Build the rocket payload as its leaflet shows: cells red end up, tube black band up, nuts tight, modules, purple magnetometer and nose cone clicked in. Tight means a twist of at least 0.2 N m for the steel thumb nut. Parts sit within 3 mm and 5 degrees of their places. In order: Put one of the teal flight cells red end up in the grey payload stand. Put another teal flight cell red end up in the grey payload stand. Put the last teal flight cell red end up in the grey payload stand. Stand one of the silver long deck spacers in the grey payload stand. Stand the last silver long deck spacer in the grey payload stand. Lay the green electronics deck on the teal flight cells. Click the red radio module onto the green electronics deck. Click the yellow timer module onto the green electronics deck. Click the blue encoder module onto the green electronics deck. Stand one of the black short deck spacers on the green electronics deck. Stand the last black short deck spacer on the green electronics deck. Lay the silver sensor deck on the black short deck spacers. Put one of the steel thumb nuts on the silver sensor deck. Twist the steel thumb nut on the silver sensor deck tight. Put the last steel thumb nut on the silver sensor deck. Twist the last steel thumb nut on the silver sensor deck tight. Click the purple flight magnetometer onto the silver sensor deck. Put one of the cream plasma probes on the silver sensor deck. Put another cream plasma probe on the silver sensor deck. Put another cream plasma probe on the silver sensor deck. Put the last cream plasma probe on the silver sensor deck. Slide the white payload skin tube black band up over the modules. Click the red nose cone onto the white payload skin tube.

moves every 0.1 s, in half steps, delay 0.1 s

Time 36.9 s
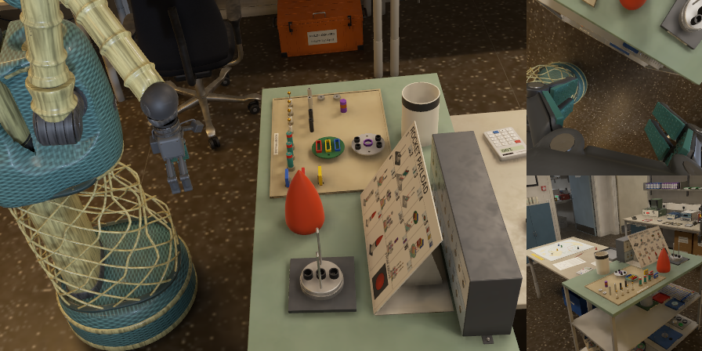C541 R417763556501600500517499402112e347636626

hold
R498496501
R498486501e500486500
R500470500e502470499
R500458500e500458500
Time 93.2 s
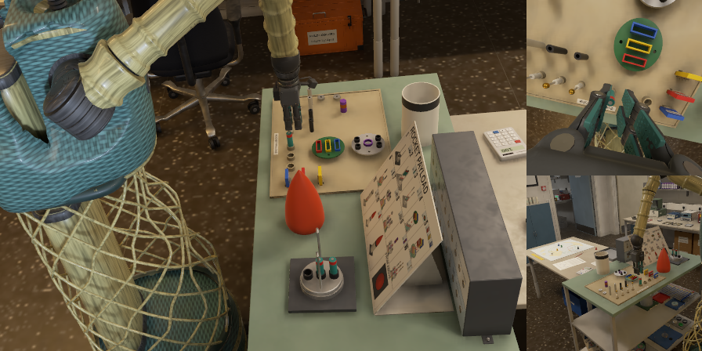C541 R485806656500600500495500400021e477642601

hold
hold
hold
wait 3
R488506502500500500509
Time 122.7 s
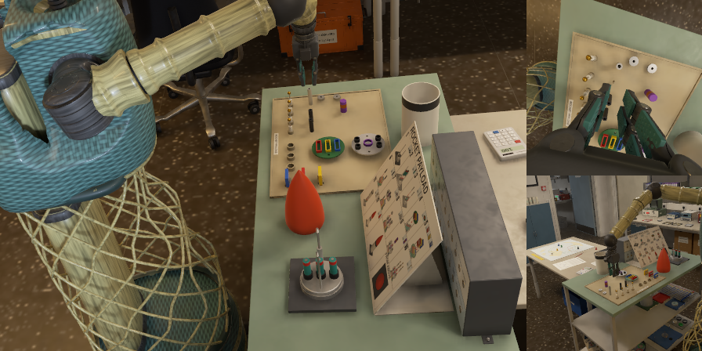C541 R499798707499600499600501495024e489678604

R501536576e475552565
R501532550e482542545
R501524527e488526527
R503516510e494512512
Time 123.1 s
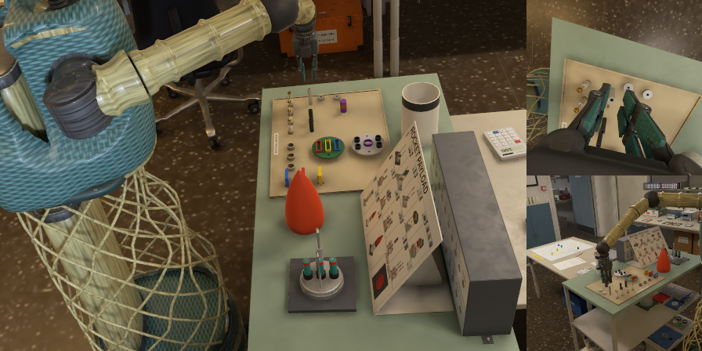C541 R499805719499600500600501495024e485688615

R502508503e500508503
hold
R500502500
hold
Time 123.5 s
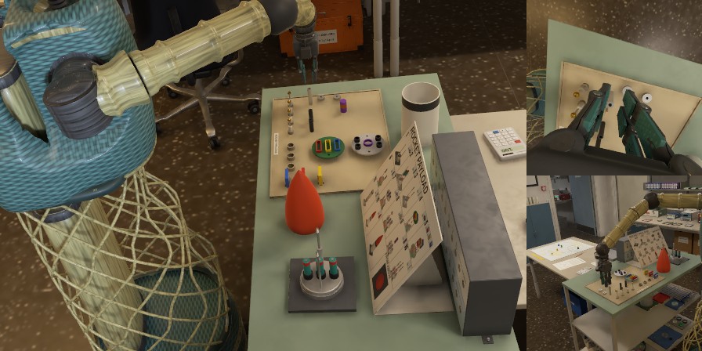C541 R499806719500600500600500495024e484689615

hold
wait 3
R499506486
R496516475
R497530474
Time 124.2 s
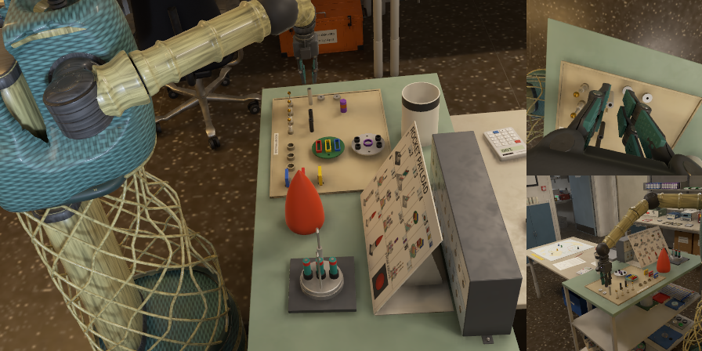C541 R499808716500600500600500495024e485689614

R497540480
R497540490499498498500
R499530498e500522500
R500516500500500500500e502518499
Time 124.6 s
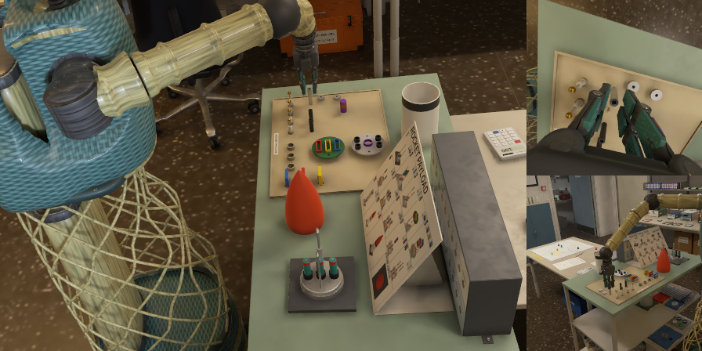C541 R499815714500600500600500496024e486693613

R500508497
R500504500
hold
hold
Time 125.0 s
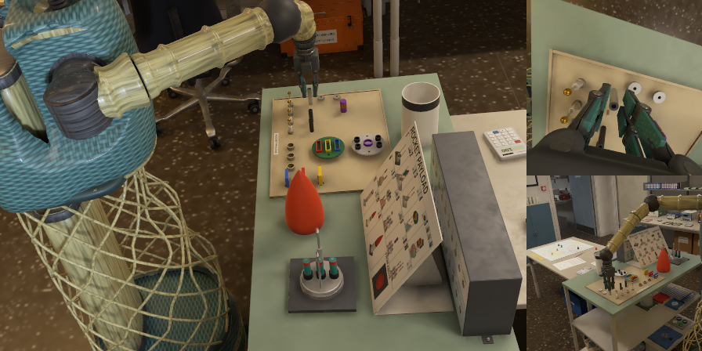C541 R499817714500600500600500495024e486694613

hold
hold
hold
R500500500500500500476
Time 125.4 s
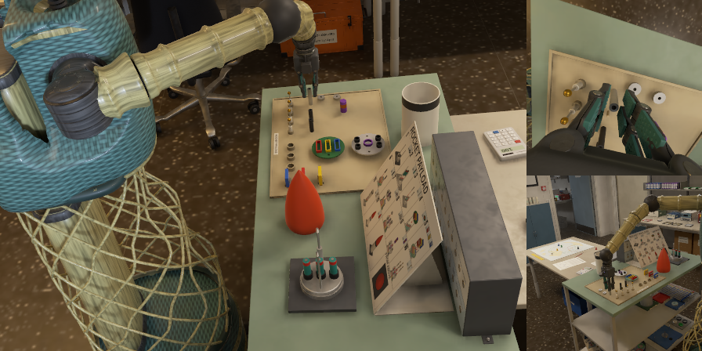C541 R499817714500600500600500495024e486694613

hold
hold
hold
hold
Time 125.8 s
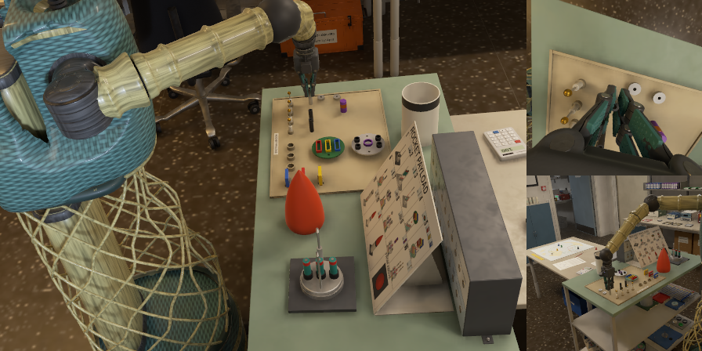C541 R499817714500600500600500495007e486694613

hold
R500484500
R499466498
R499448493
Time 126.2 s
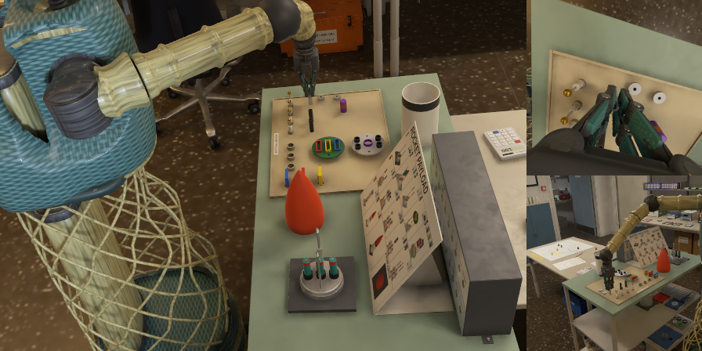C541 R499815714500600500600500496007e486691613

R499436480e510450471
R500430452e519438447
R502434425e523428429
R500442406e523428416
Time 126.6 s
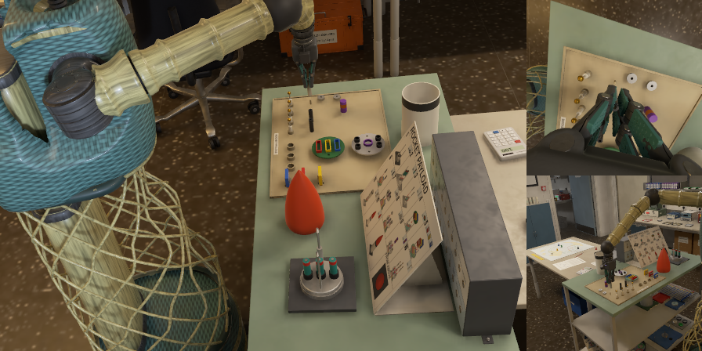C541 R498802707501600500600499496007e489677603

R499448399e520434410
R499452396e516438408
R501456395e512442409
R500460393e508444407
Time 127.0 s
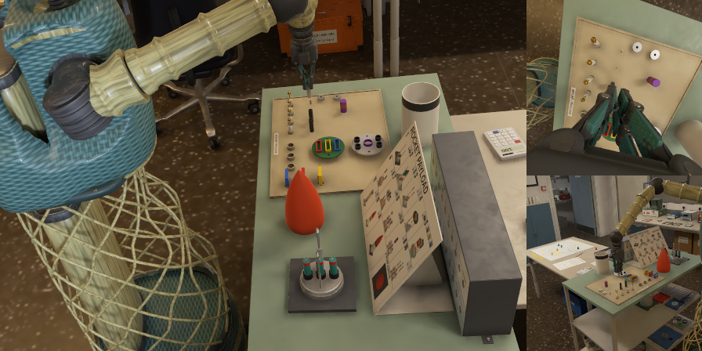C541 R498791685501600501600499496007e492663583

R500462393e505450404
R500464393e501454402
R500466390e497456400
R500468390e493460401
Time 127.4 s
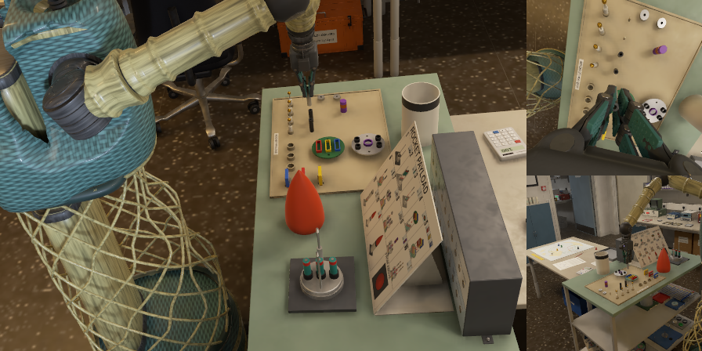C541 R498783662501600501600499496007e493652562

R500468390e489462399
R500470390e486466399
R500470390e482470397
R500472390e478474395
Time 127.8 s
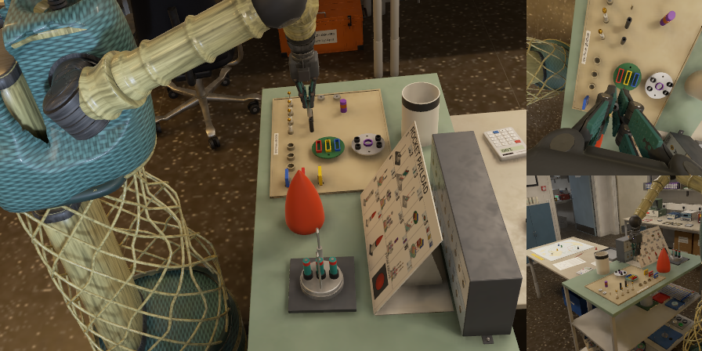C541 R499776639501600501600499496007e489644540

R500474390e472476394
R500474390e468480392
R500476390e463484392
R500476388e457486391
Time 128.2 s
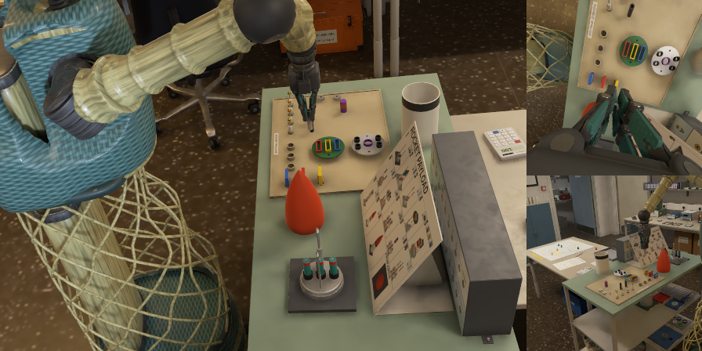C541 R499770615501600501600499496007e482640516

R500478388e454490391
R499478389e450494392
R499480389e444500394
R500482388e437506392
